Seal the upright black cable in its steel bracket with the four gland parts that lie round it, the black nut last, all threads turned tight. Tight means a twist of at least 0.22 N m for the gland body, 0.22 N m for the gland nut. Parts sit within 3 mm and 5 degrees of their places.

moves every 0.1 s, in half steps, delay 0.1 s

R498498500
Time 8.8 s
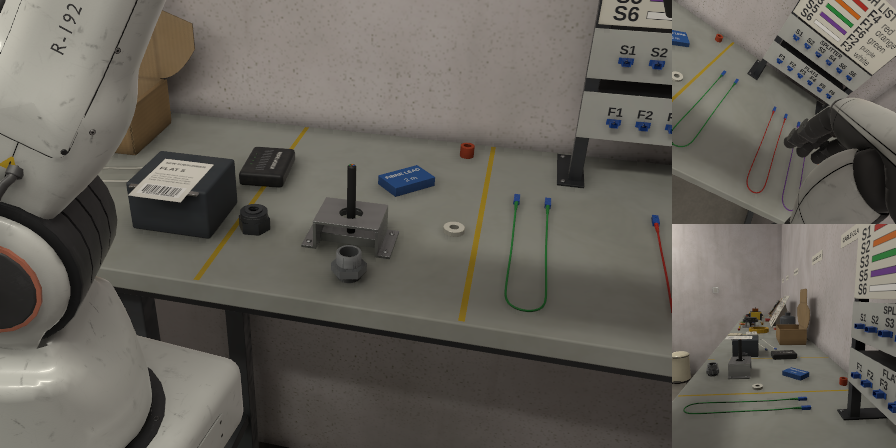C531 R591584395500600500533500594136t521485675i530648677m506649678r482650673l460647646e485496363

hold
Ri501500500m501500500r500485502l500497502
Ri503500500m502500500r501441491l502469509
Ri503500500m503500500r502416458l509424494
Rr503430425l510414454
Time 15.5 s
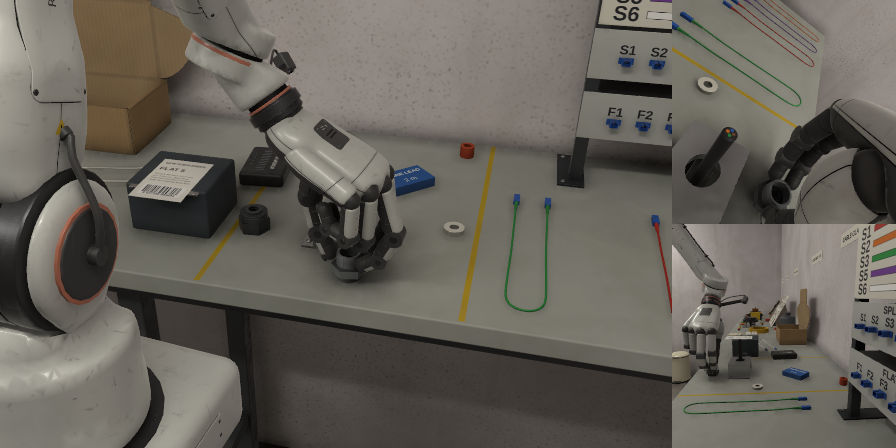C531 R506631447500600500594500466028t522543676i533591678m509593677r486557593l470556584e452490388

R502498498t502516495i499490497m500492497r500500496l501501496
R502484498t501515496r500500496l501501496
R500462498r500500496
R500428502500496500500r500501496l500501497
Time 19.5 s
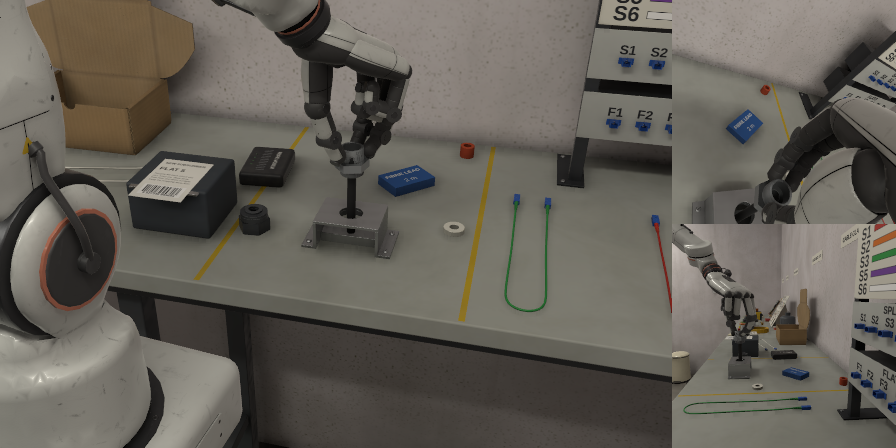C531 R506605469503600502576497565022t522546676i534589678m509589678r485561579l469559572e445486365

R500498498
Rt501511497i499493498
R500502500t501513496m500495498
R500518498t501514496i499491498m500494498
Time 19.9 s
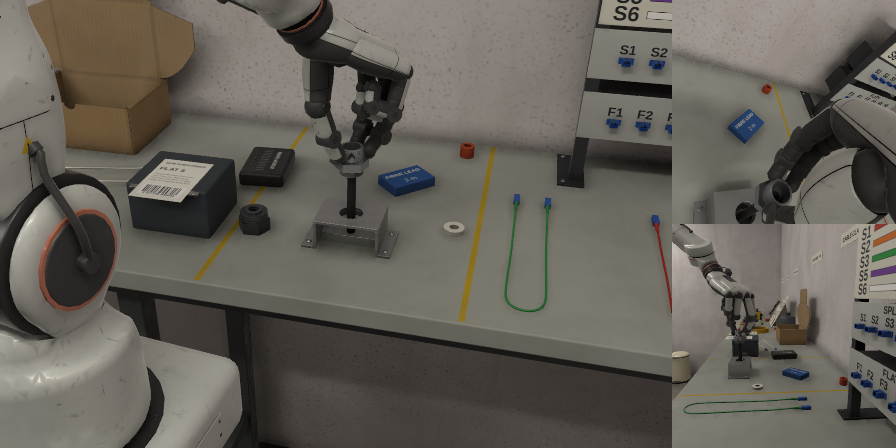C531 R506605469502600502576497565022t522546676i534589678m508589677r485561579l469559572e445486365

R500534498
R502548500t501514496
R502552500
R500548498
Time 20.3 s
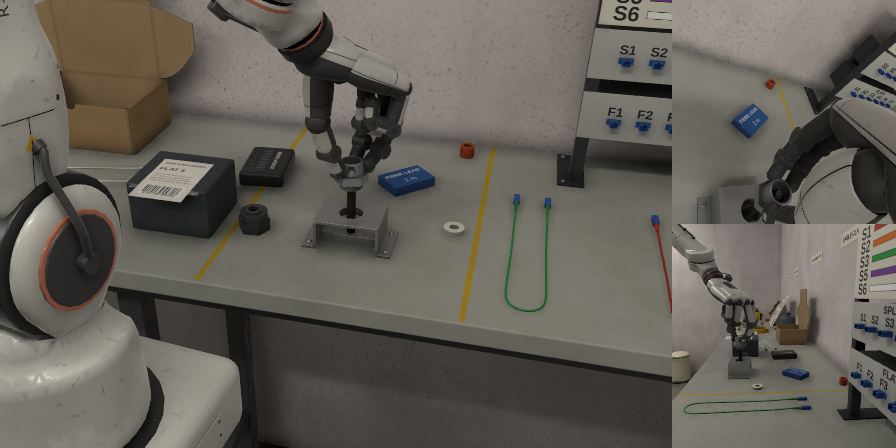C531 R506611470502600502576497565021t522546676i534589678m508589677r485561579l469559572e447486369

R500536498502500500500t502515496i498491497m500493498
R500524498t502516496
R500514498t502512497i498492498m500495498
R500510500i498493498
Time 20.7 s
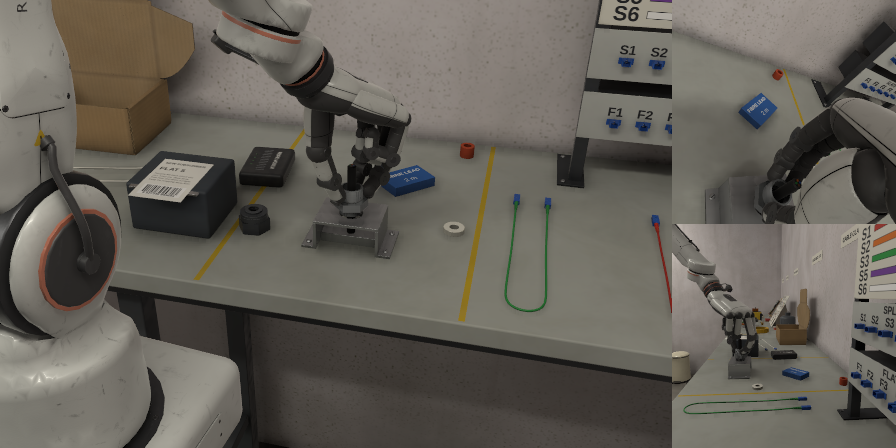C531 R506620469502600502576497565021t522546676i534588678m509589678r485561579l469559572e450487375

R500510500t501511497
Rt502513496
Rt502515496i499493498m500495498
Rt502517495i499492498m500494498
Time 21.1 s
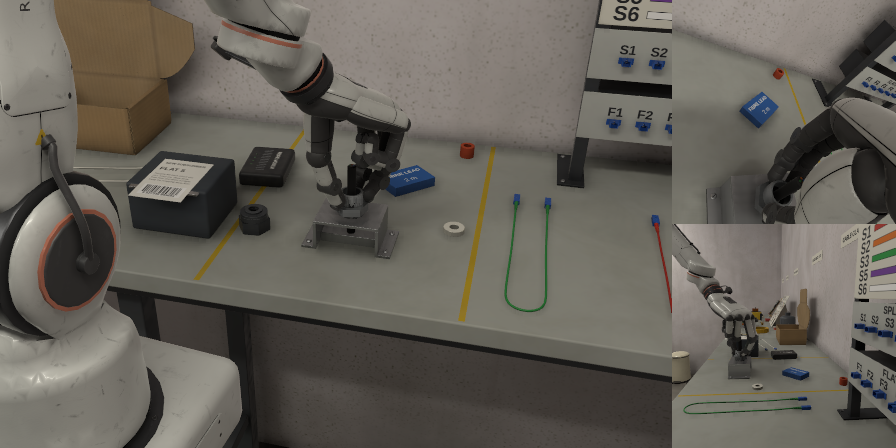C531 R506621470502600503576497565022t521545676i533588678m508588677r485561579l469559572e451487376

Rt503519494i499491497m500493497
R500506498500504500500
R500506498500520500500t502518495m500493498
R500506500498540500500t502519494
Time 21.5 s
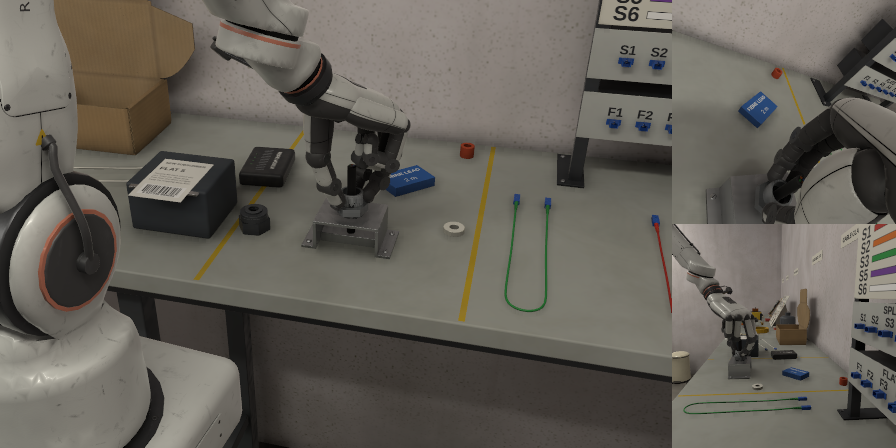C531 R506621469502600503578496562021t521546676i534588678m508588677r485561579l469559572e451487376

R500506502498564500500
R500506502498582500500
R500506502498594500500
R500506500498602502500
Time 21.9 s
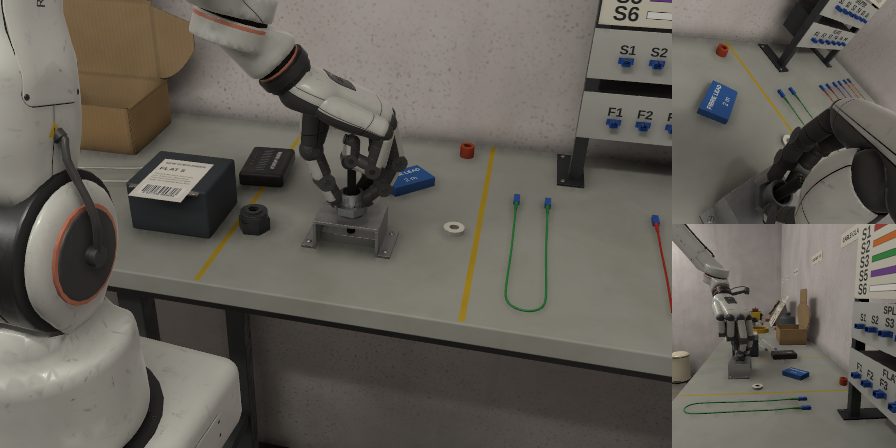C531 R506622470503600502599496517021t521545676i534587677m508588677r485561579l469559572e451489383

R500506500498604502500
R500506500498604500500
R502506500498604500500
R502508500498604502500t504519494m500493497
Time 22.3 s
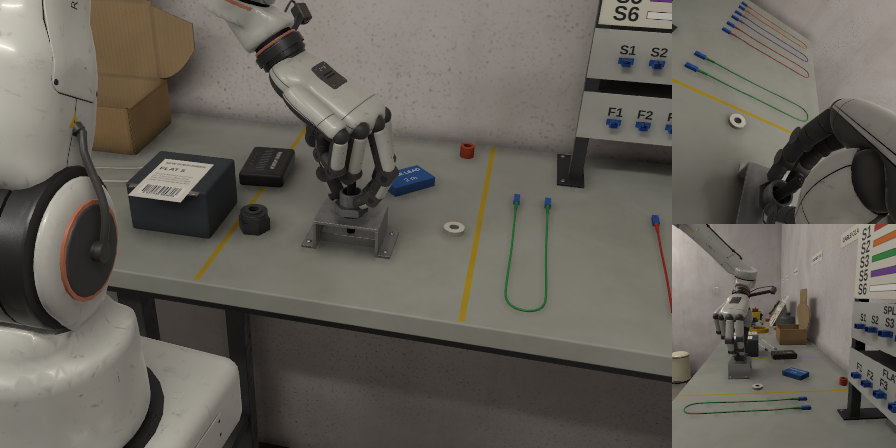C531 R507621470504600500582496443021t520545676i534587677m508588677r485561579l469559572e454496402

R502508498501602504500
R502508498501602504500
R502508498501602504500t504520494m500492497
R502508498501604504500t504521494i498491497
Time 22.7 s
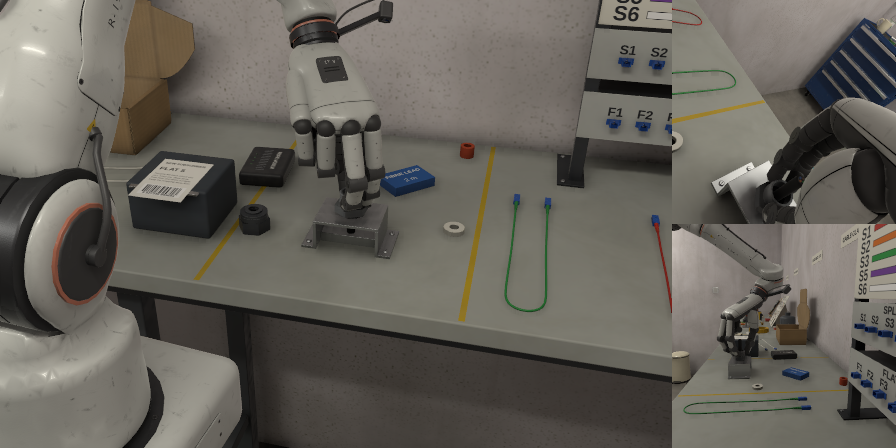C531 R507621470502600497519497402021t521546676i534587677m509588677r485561579l469559572e463507417

R501508496501600504500
R501508496503594504500t503516496i498493498m500494498
R501508496503576504500t501505499i500498500m500498500
R499508496503552504500t500499500i500501500m500501500
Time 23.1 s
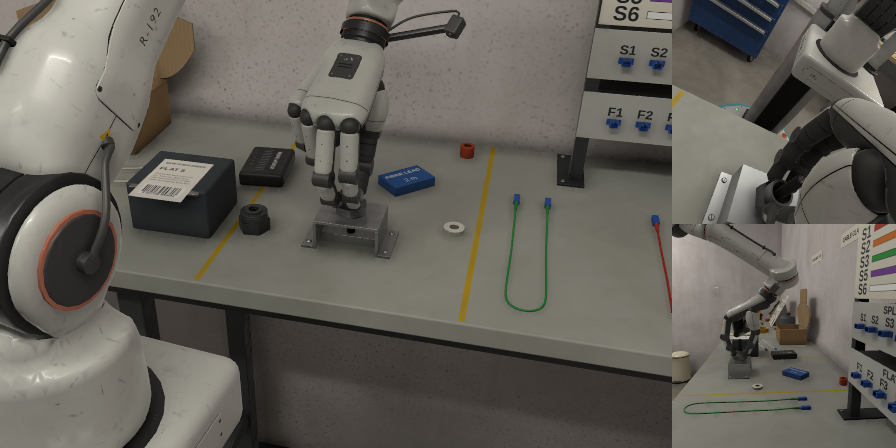C531 R507621470500600496450497413021t521545676i533587677m509588677r485561579l469559572e474515422

R499508496502526502500t500499500i500502500m500502500
Rt501499500i500503500m500502500
R498506498t501498500i500504501m500503501
Rt501497500i500506501m500504501
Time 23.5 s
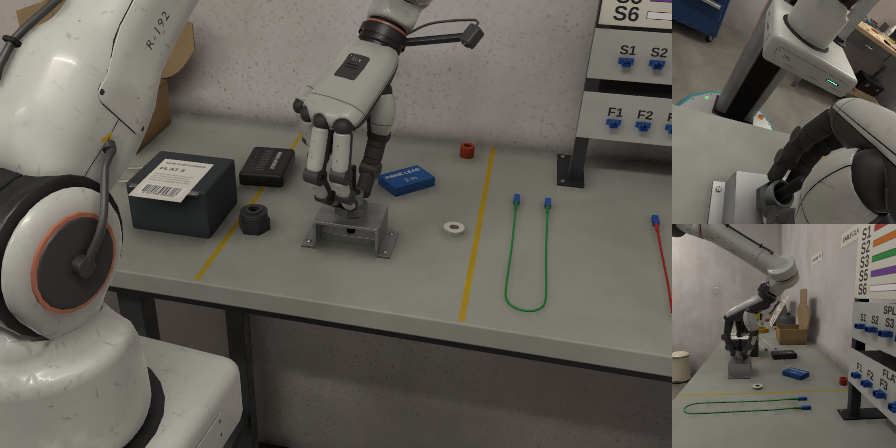C531 R508622470499600497436497423024t520543676i534587676m508589676r485561579l469559572e478516420

Rm500505501
Rt500496500i501510502m501508501r500498505l501498504
Rt500496500i501512502m501509502l500498504
Ri501513502m501508502r501497510l500497508
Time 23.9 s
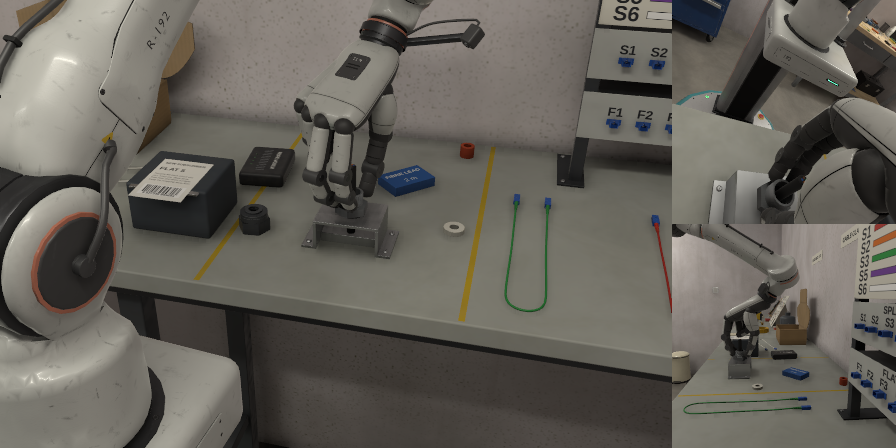C531 R508622470499600497436497423032t521539676i533589676m509595677r486560582l469558574e478516420

R496504499502496502500i500508501m500501500r501499506l500499505
R496494501502482500500i500499500m500498500r500500505l501500504
R496488501500464500500i500496500m500497500r499500503l501500502
R496490501500438500500i500496500r499500503l501500502
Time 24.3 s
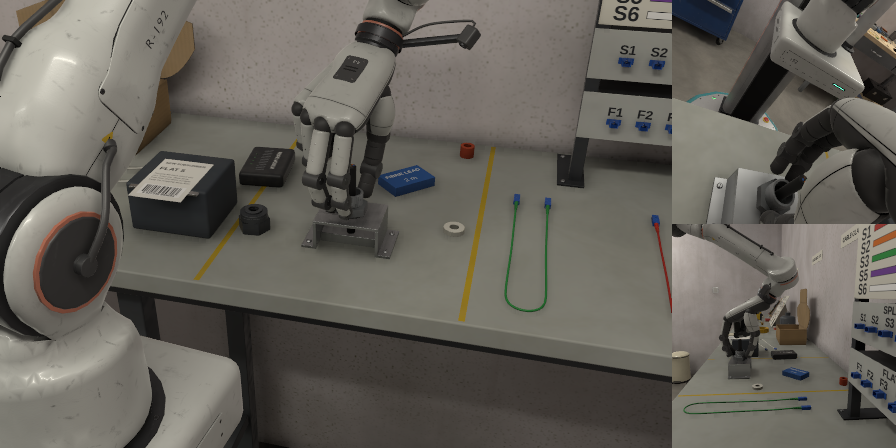C531 R507622470499600497444497417041t521537676i534600678m509598678r486558590l469557581e477515420

R498496500502414500500r500500503l500500502
R496498501502402500500r500499502l500500502
R496498499500398498500r500499502
R496496499500396498500l501499501
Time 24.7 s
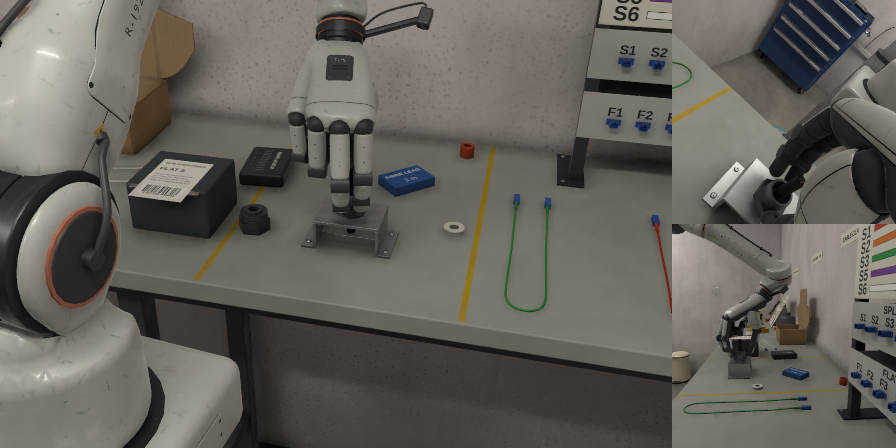C531 R507622470500600499505499400039t521536676i534597678m509597678r486558593l469556583e468511420

R498496498500398498500l501499501
R497496496500398500500
R497498496500398500500
R499496496500398500500
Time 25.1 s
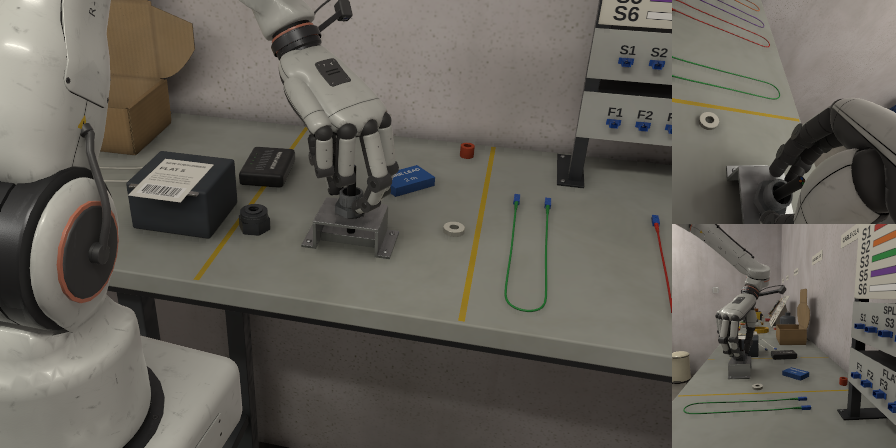C531 R507622470500600499572499431039t521536676i534597678m509597678r486557594l470555585e458500410

R499496496500398500500
R499496496502396500500
R499498496502398500500
R499498494502402500500
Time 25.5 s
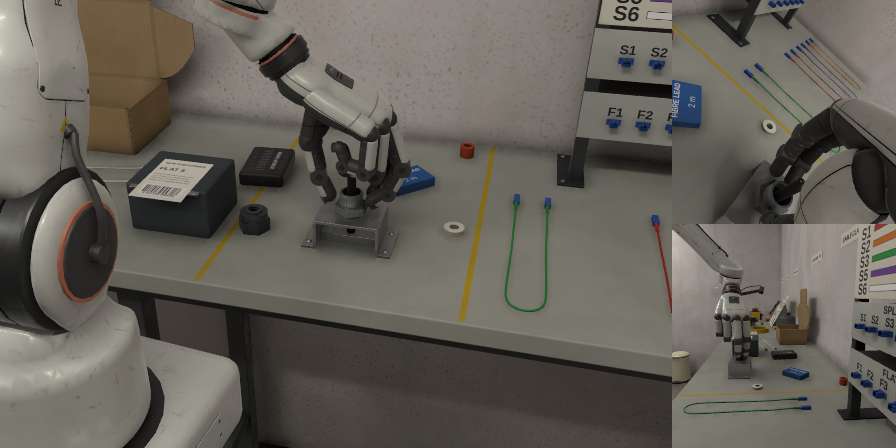C531 R507622470500600499600500501039t521537676i534597678m509597678r486557594l470555585e452491392

R499498496502406500500i500497500m500497500
R499496496502426500500t500503501i500494500m500495500
R501496496502450500500t500506501i500494500m500495500
R502496498502474502500t500509500i500494500m500495500
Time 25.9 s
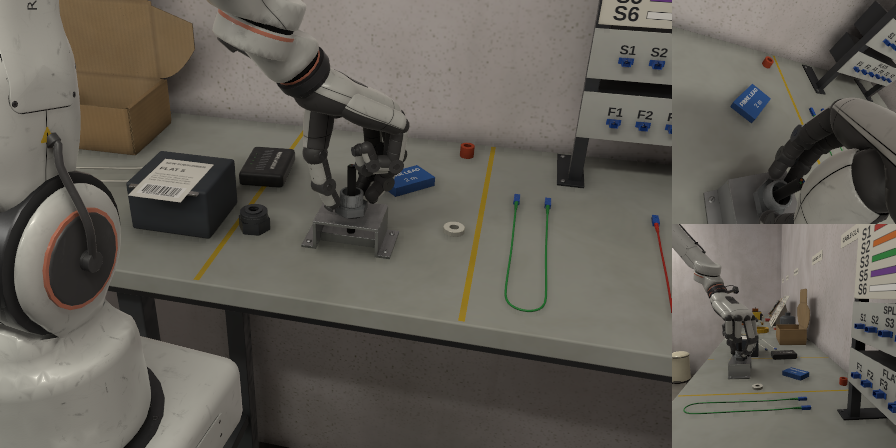C531 R507621470501600499581500559033t521538677i534592678m509593678r486557594l470555585e451487378

R502498498502492502500t500506500i500495500m500499500
Rt500502499i500498499m500498499
Rt501509497i499496498m500494497r500500497l500500498
Rt502517494i498492497m499490496r500500496l501501496
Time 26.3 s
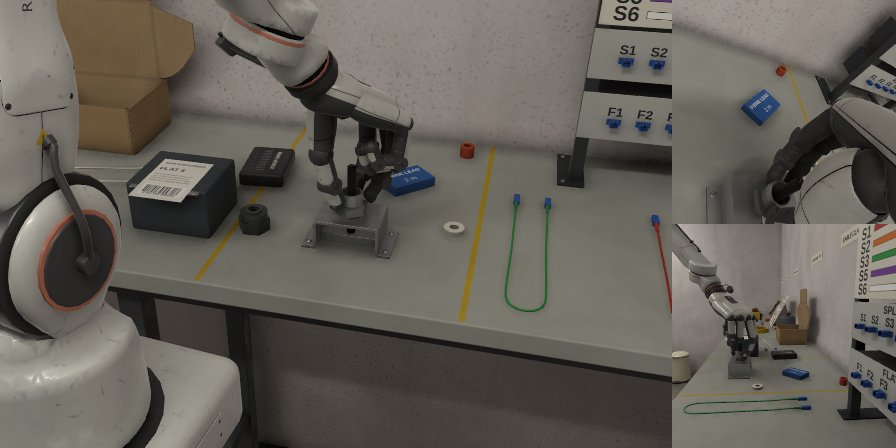C531 R507621470500600500576500565026t521543677i534588678m509592678r486557594l470555585e451487376

R500498498500502500500t502523493i498490497m499487495r500500496
R500498498500516500500t503526492i498489497m499486495r500500496l501501496
R500498498500534500500t503526491i498488496m499485494r500500496l501501497
R500498500500560500500r500501496l501501497
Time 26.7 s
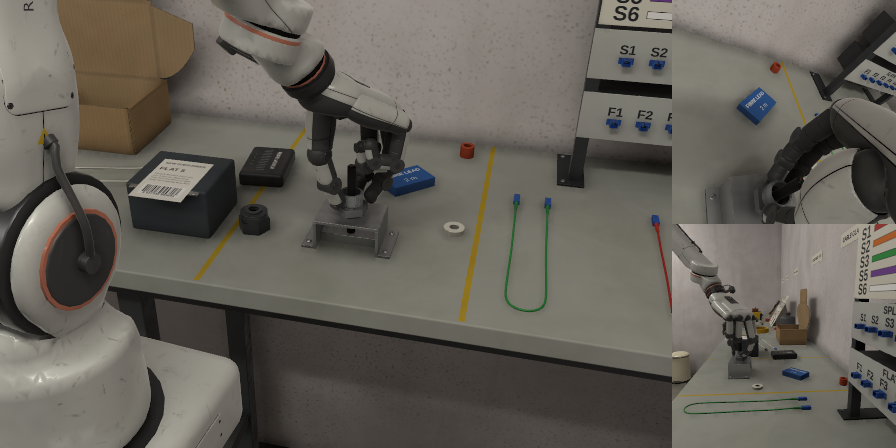C531 R507621469500600500581500558023t522545676i533587678m509592678r486557589l470557580e451487377

R500498500500582500500t502523492i498489496m500486494r500501496l500501497
R500498500498594500500i499490497r500501496l500501497
R500498502498600502500t502523493m500493497r500501496l500501497
R500498502498602502500t502522493r500501496l500501497
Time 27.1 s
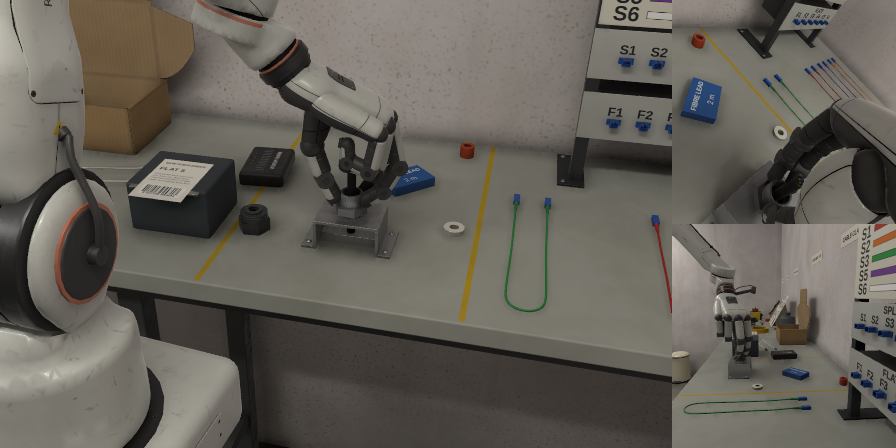C531 R507622470501600501600499500021t521545676i534587677m509587676r486558584l470558576e452489387

R500498500498602500500l500501497
R500498500498602500500t503520494r499502498
R502498500498600502500i498491497m500494498
R502498498501602504500t503519494r499502499
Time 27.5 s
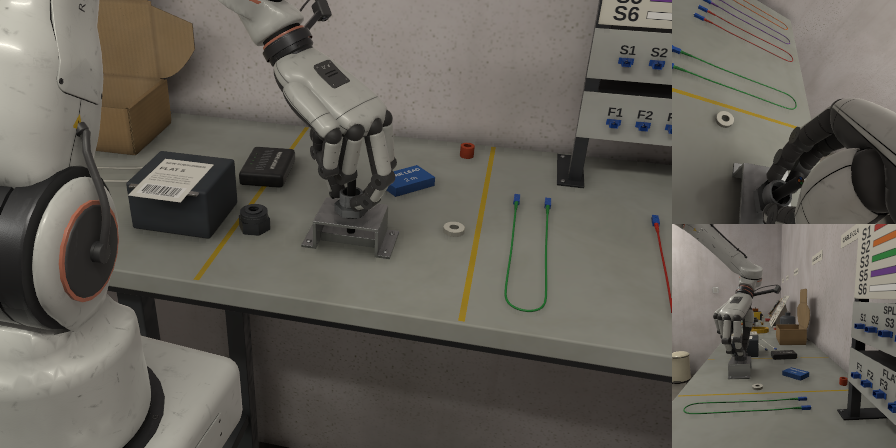C531 R507621470501600500572499431021t520545676i534587678m509588677r486559580l469559572e455497405

R502498498500602502500t503518495r500502499
R502498498500602502500
R502498498501604504500
R501498496501602504500t502517495
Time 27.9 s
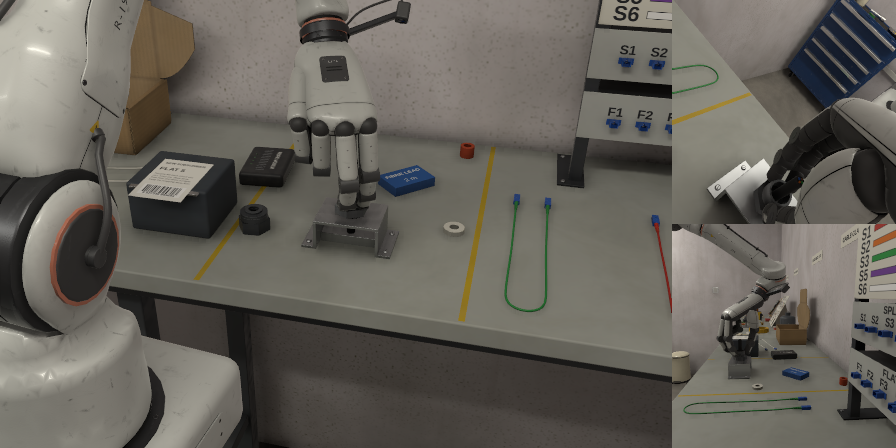C531 R507621470502600500504500400021t521545676i534588678m509588677r486561580l469559572e465508418

R502498498503598504500t502515496i498493498m500495498
R500498498502580502500t501507498i499497499m500498499
R499496496502554502500t500499500i500501500m500501500
R500498498503528504500
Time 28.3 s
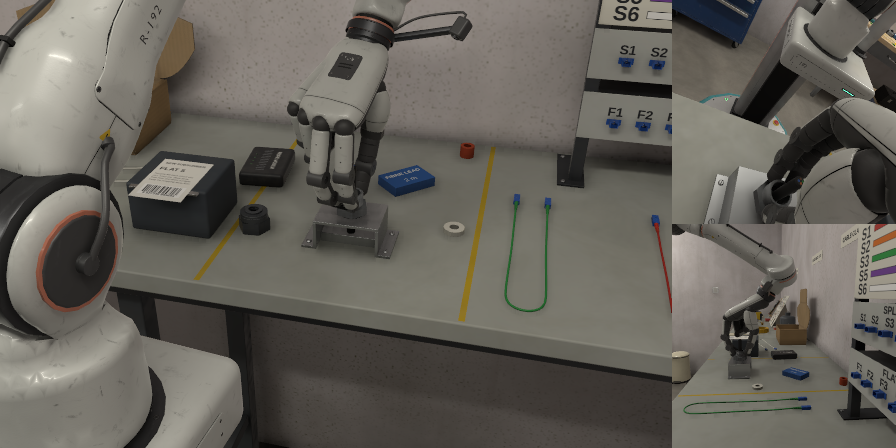C531 R507621470501600499443500418023t521544676i534588678m509588677r486561580l469559572e475513420

R500498498503510504500t500499500i500502500m500502500
Rt500499500i500503500m500503500
Rt501497500i500504500m500504500
Rm500502500
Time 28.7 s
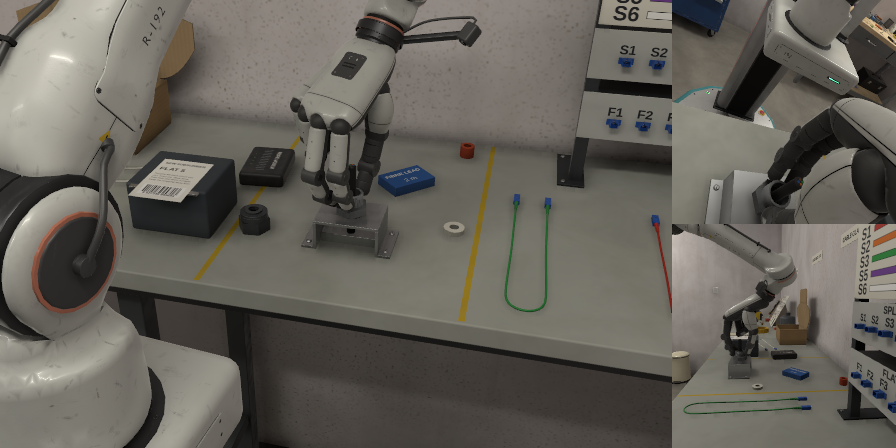C531 R507621470500600500436500423028t520541676i534591678m509591677r486561580l469559572e477514419

Rt501499500i500501500r500500501l500500501
Rt500497500i500503500m500503500r500500504l500499502
Ri500504500m500504501r500497508l501497508
Rt500497500r500498505l501498505
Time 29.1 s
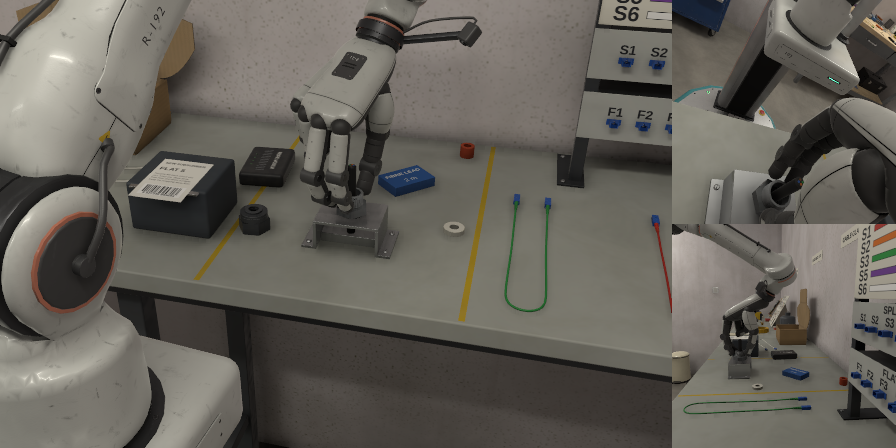C531 R507621470500600500436500423034t521538676i534594678m509594677r486561582l469558574e477514419

Rr500497508l501498508
R500498498500486500500r500498507l501499506
R500496500500468500500r500498505
R498496500500442500500r500500503
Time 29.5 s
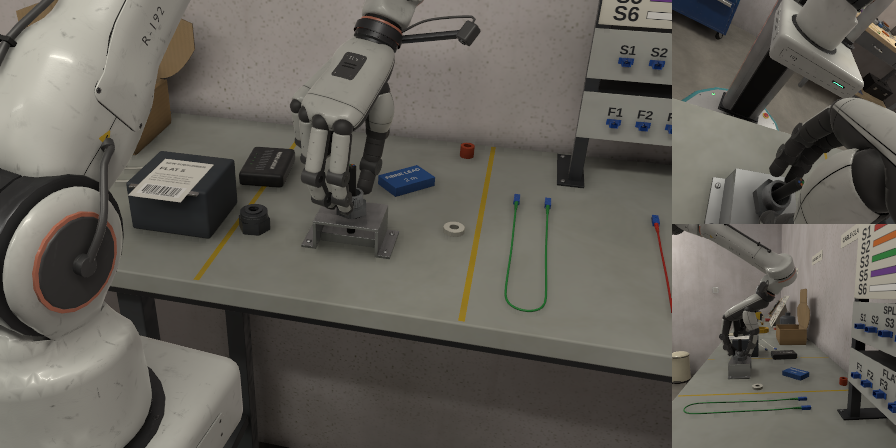C531 R507621470499600500442500418038t521537676i534597678m509596678r486557592l470555583e477514419

R500498498500418498500
R498498498500404498500
R498498498500398498500
R498498498500398498500
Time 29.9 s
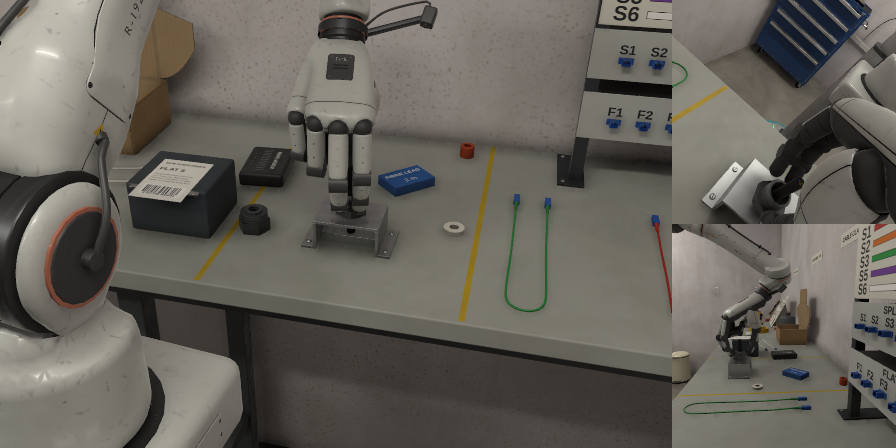C531 R507621470499600500501500400039t521536676i534597678m509596678r486557594l470555584e469510419

R498498498500398498500
R498496498500398498500
R500496498500400498500
R499498496500400498500
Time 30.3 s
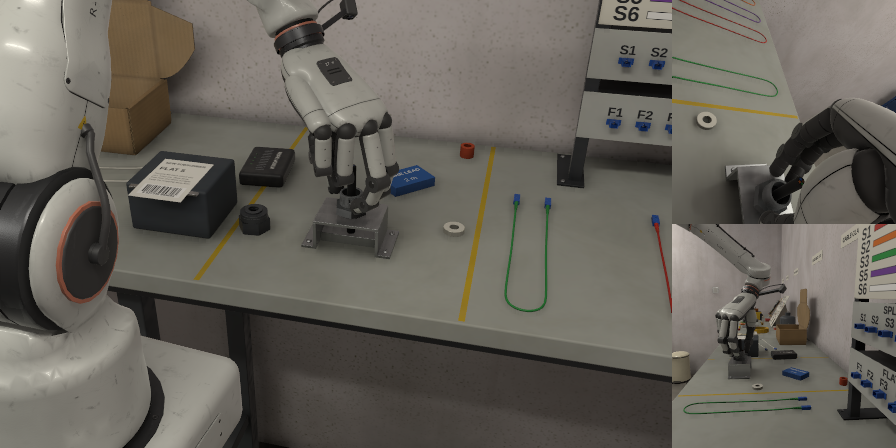C531 R507621470499600500570501429039t521536676i534597678m509596678r486557594l470555584e458500410

R499498496500398498500
R499498496502396498500
R499498496502398500500
R499498494502402500500
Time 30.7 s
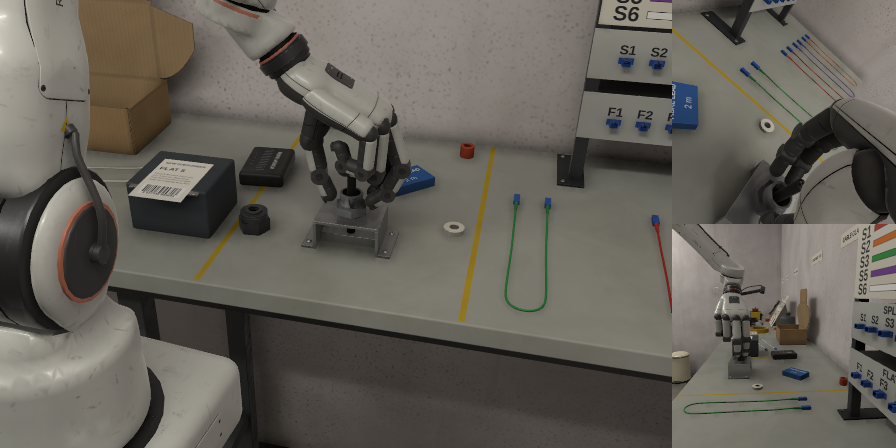C531 R507622470500600499600500498039t521536676i534597678m509596678r486557594l470555584e453491393

R499498494502406500500t500501500m500499500
R499498494502422500500t500504500i500496500m500495500
R499498496502446500500t500505500i500495500
R500496498504470501500i500491500m500495500
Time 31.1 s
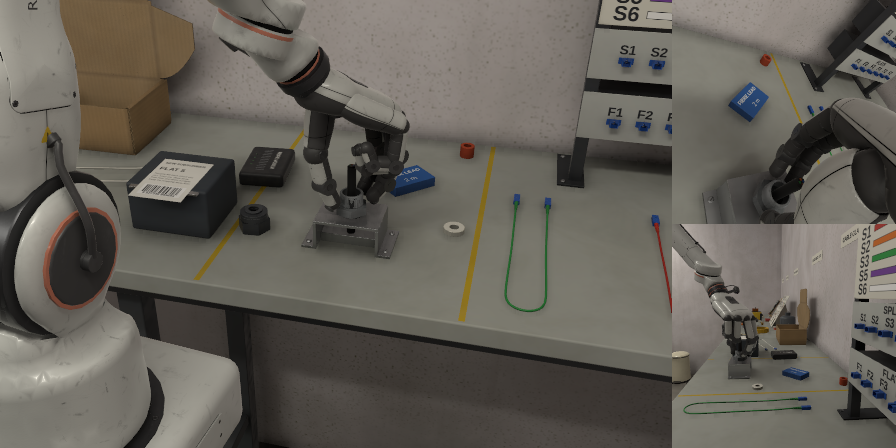C531 R507622469500600499582500558034t521539676i534595678m509593678r486557594l470555584e451488379

R502498498502488502500t500504500i500496500m500495500
R500498500t500503500i500496500m500500499
R500498500t500503500i499501500m500502500
Rt500501500i499499500m500498500
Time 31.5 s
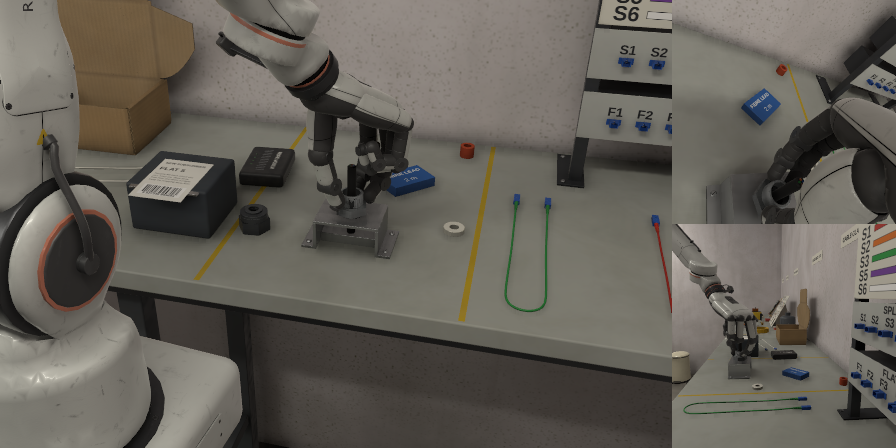C531 R507622470500600499576500565026t521543676i534589678m509590678r486557594l470555584e451487377

Rt501510497i499495498m500492498r500500497l500500498
Rt502514496i499492498m500490497r500500496l501500496
Rt501511497i499494499m500494498r500500496l501501496
R500498498502512500500t501513497i499494499m500494498r500500496l501501496
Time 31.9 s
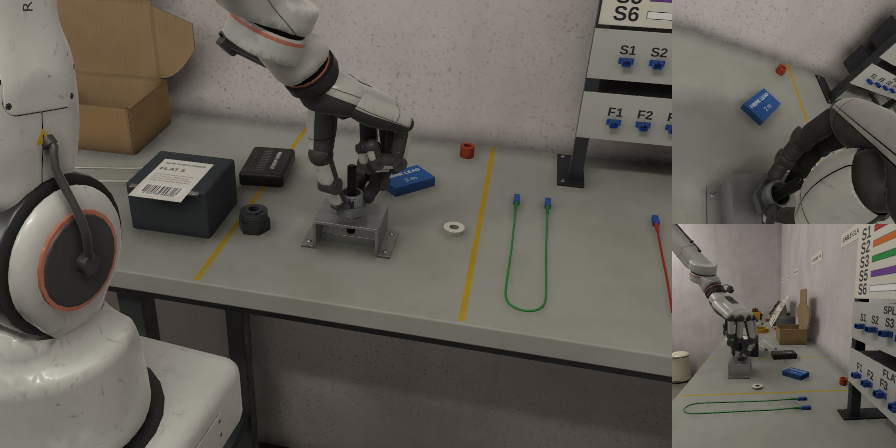C531 R507621469500600500576500565022t521544676i533588678m509588677r486557591l470556581e451487377

R500498498500530500500t502515496i499493498m499493498r500500496l501501496
R500498500500554500500m499493497r500500496
R500500500500578500500t502517495i499491497m499490496r500501496l500501497
R500498500500592498500t502518495r499501496l500501497
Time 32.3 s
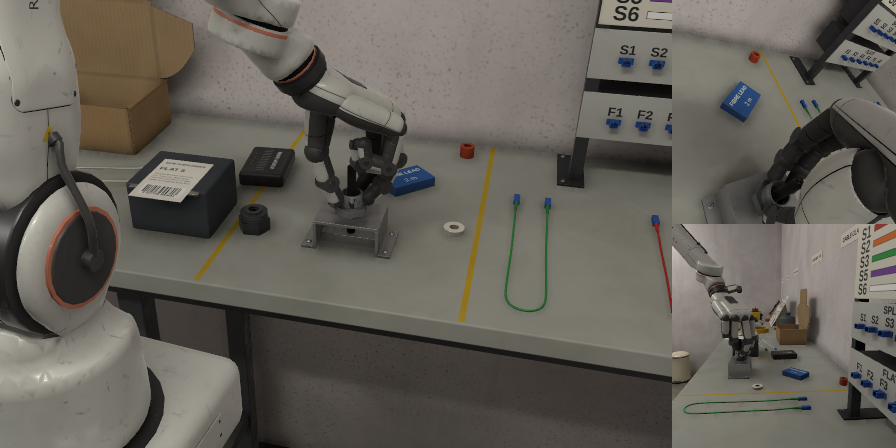C531 R507621469500600501592500539022t521544676i534588678m508587678r486557586l470557577e451488379

R498498502498600500500m500492497r499501496l500501497
R498498502498600500500
R500498502498600500500t503516496r500502498l500501498
R500498500498602500500
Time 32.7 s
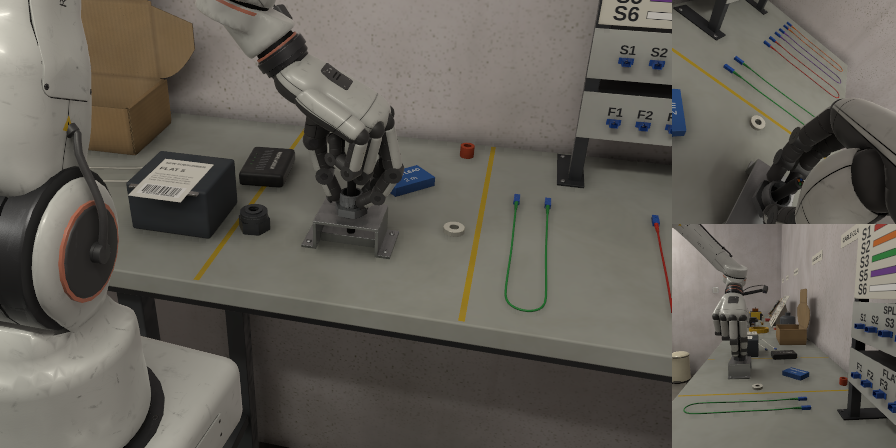C531 R507621470500600501594500467021t520545676i534587678m508587678r486558582l470558574e453492395

R500498500498602502500t504514496i498493498m500493497r500502498
R500498500498604502500i498494498m500494498r499502498
R502498500500604502500t503513497
R502498500500604502500t503512497
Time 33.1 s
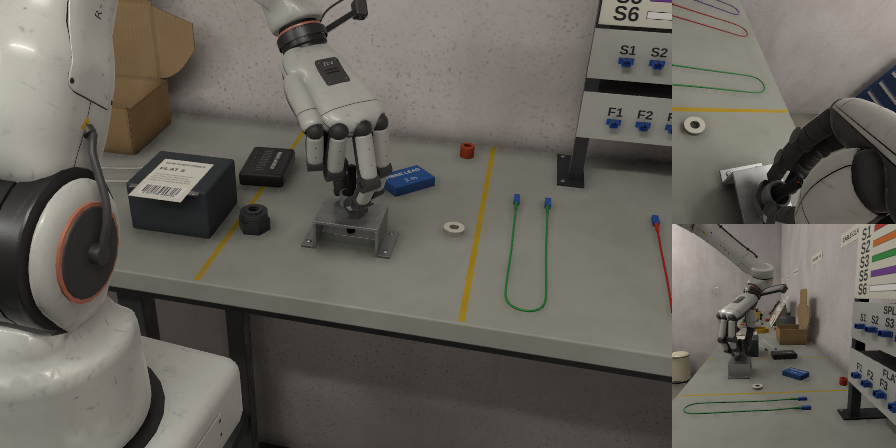C531 R507621470501600500545500411021t521545676i534588678m509587678r486560580l469559572e459502412

R502498500500602502500t502512497i499493498
R502498500500602502500
R502498498502598502500t502511497m500494498
R502498498503582504500t501505499i499497499m500497499
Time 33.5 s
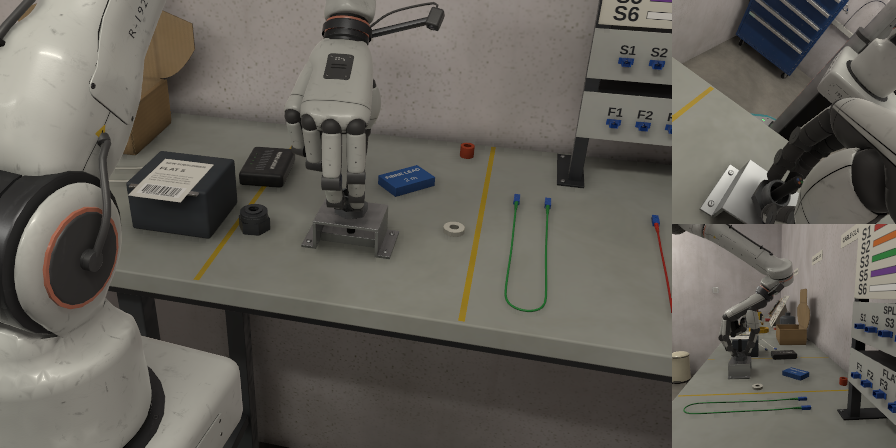C531 R507621470501600499470499405022t521545676i534588678m509587678r485561580l469559572e470512420

R502496498503560504500t500499500i499500500m500501500
R502496498502536502500i500501500
Rt500499500i500502500m500502500
Rt500498500i500503500m500502500
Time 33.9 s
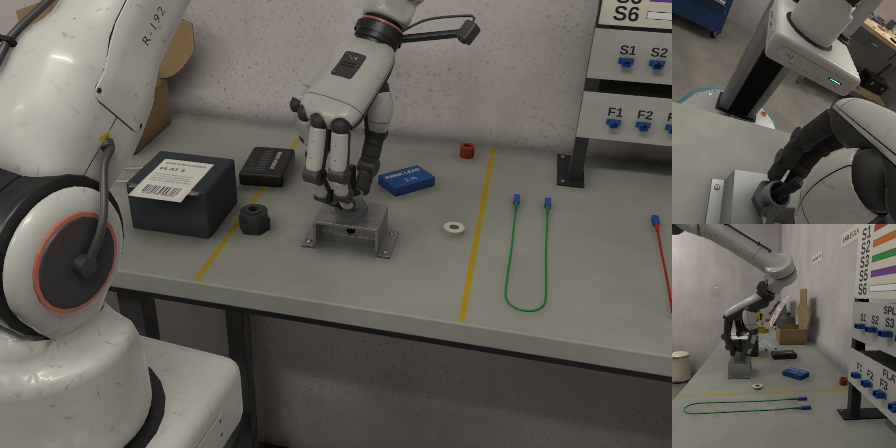C531 R507621470500600499436500423025t521543677i534589678m509589678r485561580l469559572e477514419

Rt501497500i500504500m500503500
Rt501496500i500504500m500505500r500497504l500499502
Rr500497509l501497508
Rt500501500i500499500m500501500r500498506l501498505
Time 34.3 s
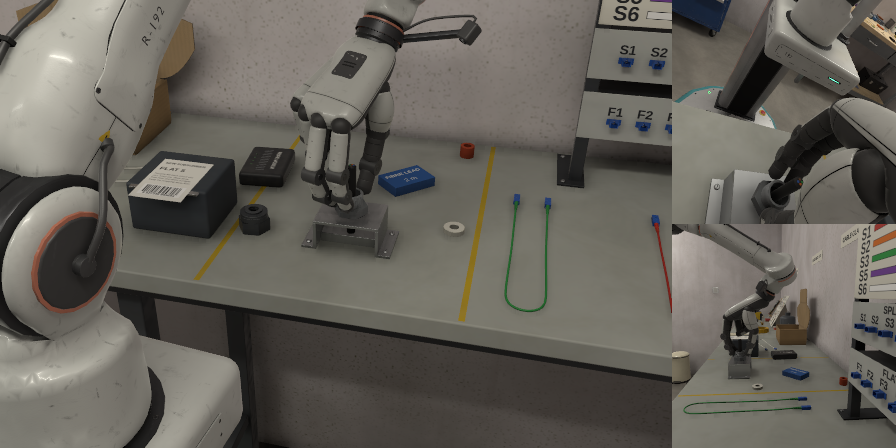C531 R507621470500600500436500423033t521539677i534594678m509593678r486559582l469558574e477514419

Rt500498500i500502500m500503500r500499504
Rr500500503l501498504
Rt500497500i500503500
Rr500500503
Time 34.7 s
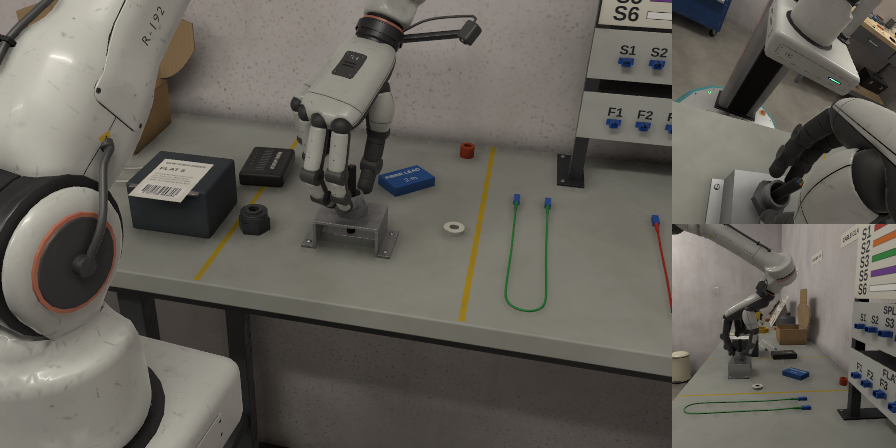C531 R507621470500600500437500423037t521537677i534596678m509597678r486557589l470555580e477514419

R500500498500490500500r500500503l501500502
R500500498500474500500r500500503
R498498498500448500500r500500503l500501502
R498498498500422500500
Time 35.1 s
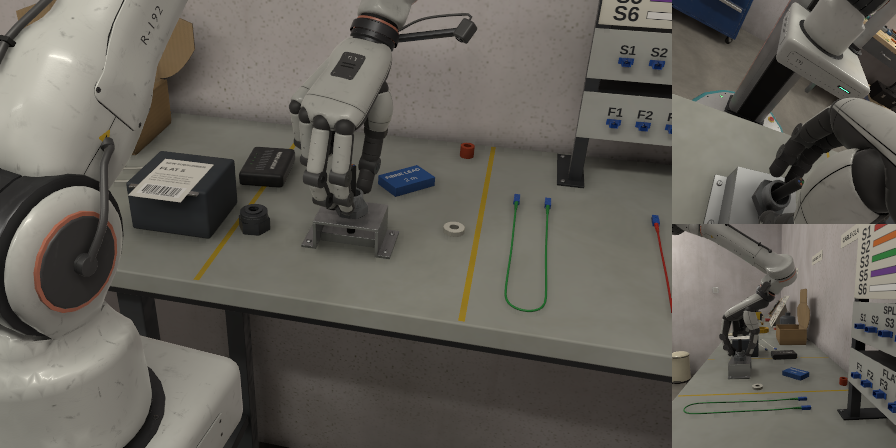C531 R507621470500600500448500415039t521536677i534596678m509597678r486557592l470555583e476514419

R496498501500406498500
R498498500500400498500
R498498498500396498500
R499498496500398498500
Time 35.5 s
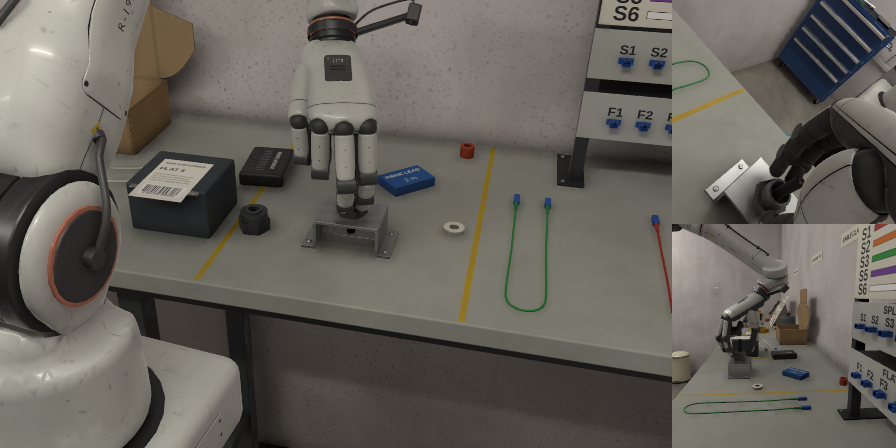C531 R507621470499600501516501401039t521536677i534597678m509597678r486557594l470555585e466509418

R498498498500400498500
R498496498500398498500
R499496496500398498500
R499498496500398498500
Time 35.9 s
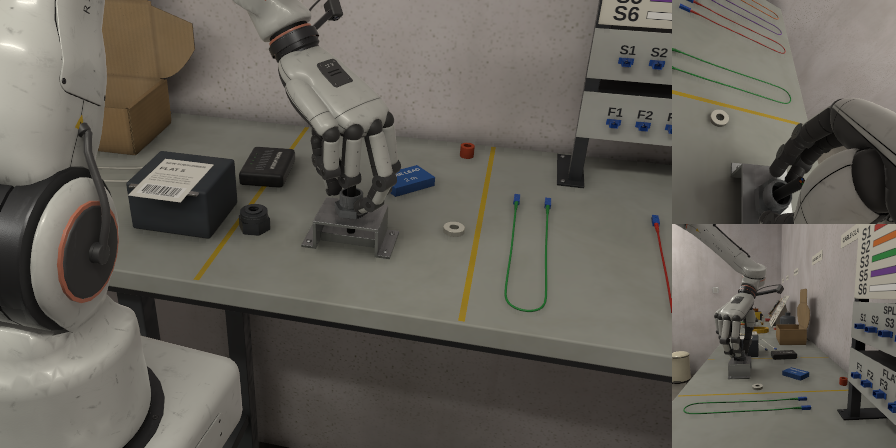C531 R507621470499600500580501440039t521536677i534597678m509597678r486557594l470555585e457498407

R499498496500398498500
R499498496502396498500
R499498496502400500500
R499498494502404502500
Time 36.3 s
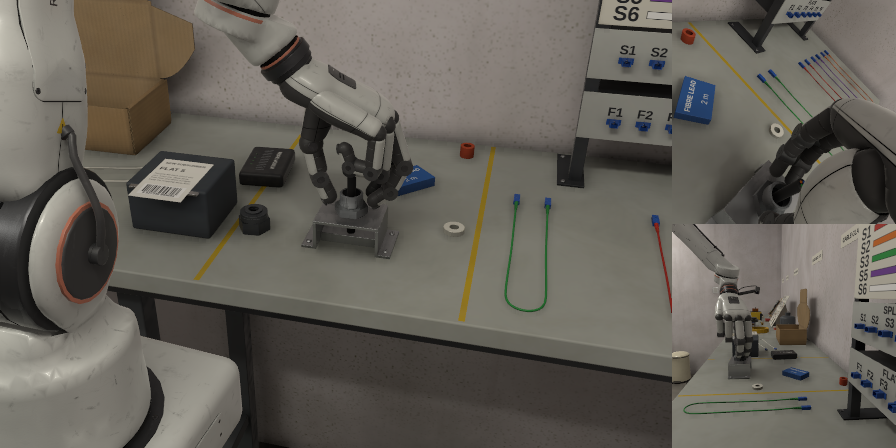C531 R507622470500600499599500513039t521536677i534597678m509597678r486557594l470555585e452490389

R499498496502418500500t500505500i500495500m500494500
R499498496504440499500
R500496498504466501500t500505500i500495500m500494500
R501496496502486502500t500504500i500495500m500494500
